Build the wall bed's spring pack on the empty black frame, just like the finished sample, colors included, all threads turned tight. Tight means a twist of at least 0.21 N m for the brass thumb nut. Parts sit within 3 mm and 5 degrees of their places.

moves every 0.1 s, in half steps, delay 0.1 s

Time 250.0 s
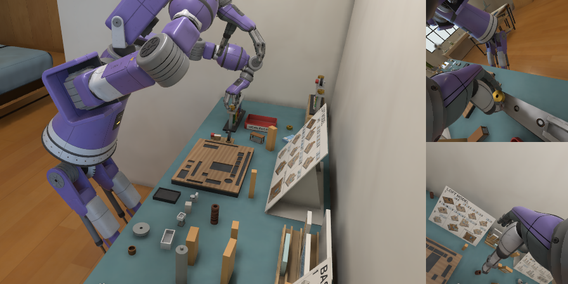C528 R521560501500600500596500473096t515488623i521606624m504606625r487607622e473552449 L530655636500600500578500563024t515472624i524434625m506433625r490457556e482591646

L502500498500494500500t500501500i500499500m500499500r500500501
L500498500500492500500t500502500i500499500m500499500
L500498500500490500500t500502500i500498500m500498500
L500500500500476500500t500503500i500498500m500498500
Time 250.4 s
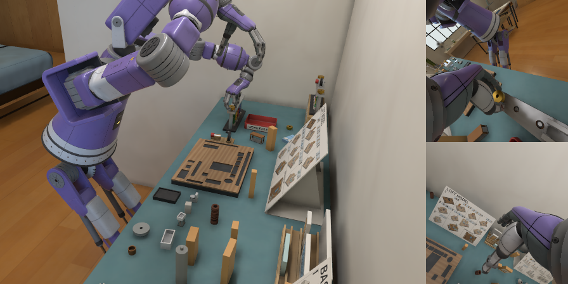C528 R521560501500600500596500473096t515488623i521606624m504606625r487607622e473552449 L530654636500600500574500567028t515474624i524432625m506431625r490457557e481591647

L500500500500456500500t500504500i500496500m500496500
L500500500500426500500t500503500
L500500500500404500500t500502500r500501501
L498500502500392500500t500502500r500502505
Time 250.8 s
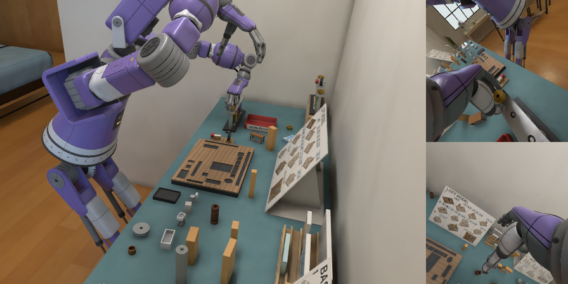C528 R521560501500600500596500473096t515488623i521606624m504606625r487607622e473552449 L530655636500600501525499597035t515478624i524428625m506427625r490458557e473589651

L498500502500390498500i500499500r500501505
L500500500498390498500r500501506e401482533
L500498498498390498500r500501505
L498500500498394498500
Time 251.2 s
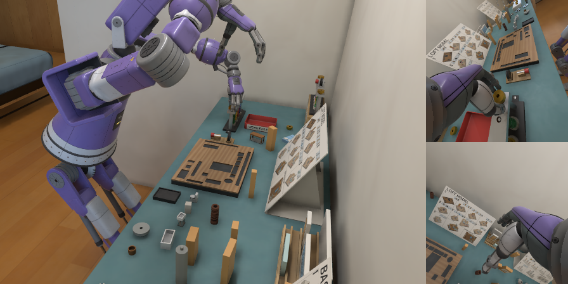C528 R521560501500600500596500473096t515488623i521606624m504606625r487607622e473553449 L530655636500600501457499590037t515479624i524427625m506427625r490459564e453585658

L498500502500398500500t500501501
L498500500500414500500e448472504
L500498498500432498500
L502498498500442498500e486460496
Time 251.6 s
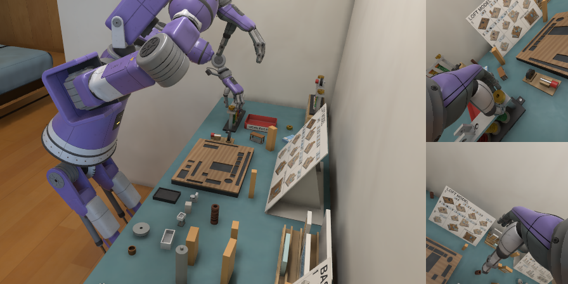C528 R521559501500600500596500473096t515488623i521606624m504606625r487607622e473552449 L530654637499600500411499546038t514480625i524427625m506427625r490460566e442579659

L498502498500446500500
L498500498500446500500
L500498498498446498500
L500500498500444498500
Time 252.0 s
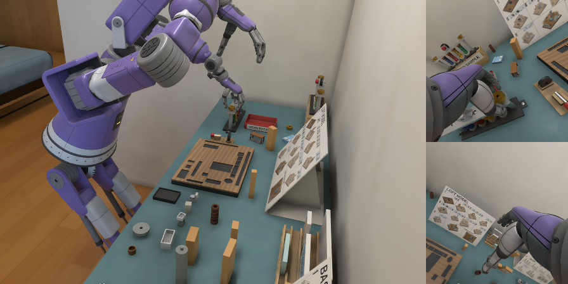C528 R521560501500600500596500473096t515488623i521606624m504606625r487607622e473553449 L530655636499600500400499504038t514480625i524427625m506427625r490460566e442573658

L502500500500444500500
L502500500500430500500
L502502500500408500500
L502500500502392500500
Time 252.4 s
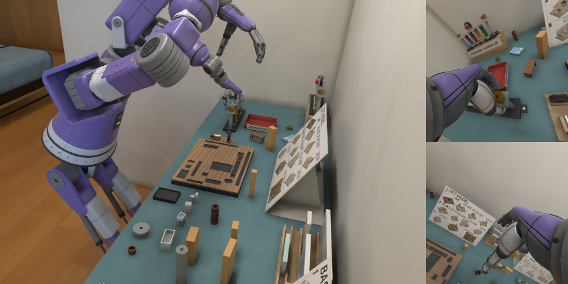C528 R521560501500600500596500473096t515488623i521606624m504606625r487607622e473553449 L530655636499600499409499459038t514480625i524427625m506427625r490460566e445578658

L502498502502390500500
L500500500502402500500
L500500500502422500500t501498500m500501500
L500502498502454502500t501493500i499505500m500505500
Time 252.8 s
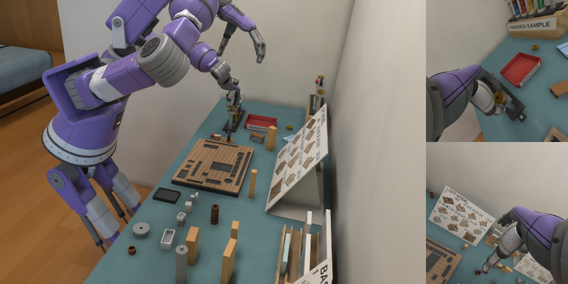C528 R521560501500600500596500473096t515488623i521606624m504606625r487607622e473553449 L530654636501600500456500410038t515480625i524427625m506427625r490460566e459585656

L500502498500484502500
L498502500500502502500i500505500m500505500
L498500502500506502500t500495499i500501500m500502499
L500500502500520502500t501487496i500504499m500505498r500500498
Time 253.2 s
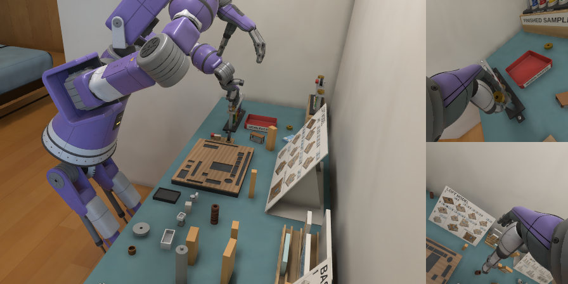C528 R521560501500600500596500473096t515488623i521606624m504606625r487607622e473553449 L530654636500600500461500408028t516475625i524432625m506432625r490460566e461585656

L500500502500538500500r500500497
L500500502500566500500t500486496i499504499e442478514
L500500502500592500500t500482495i499504499m500506498r500500497
L500500502498606500500t500480494i499506498m500507497r500500497
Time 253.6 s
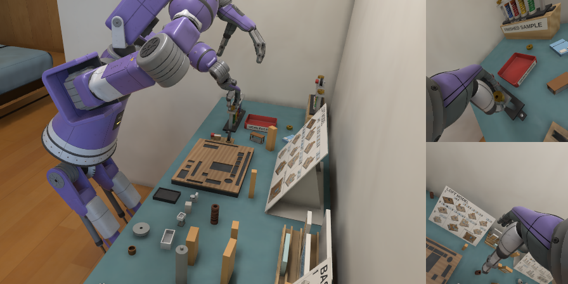C528 R521559501500600500596500473096t515488623i521606624m504606625r487607622e473552449 L530655636499600500426500433025t517474624i523434625m506433625r490460562e451581658

L498500502498608500500t500479493m500508497
L500500504498596498500t499479494i499507498m499509497r500500497
L502500504498572498500t499479494
L502498504500558498500t499478493i499508498m500510497r500499497
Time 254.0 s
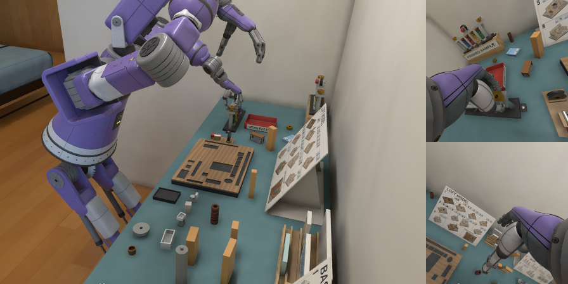C528 R521560501500600500596500473096t515488623i521606624m504606625r487607622e473552449 L530655636499600500400499494024t517473624i523434624m506434624r490460559e442574658

L502500504500554498500t499479493m500509497
L502500504500554498500t498481495i500506499m500508498
L504498504500552498500t498483495m500507498r500499499
L504500504500550498500t498485496i499505499e498538506
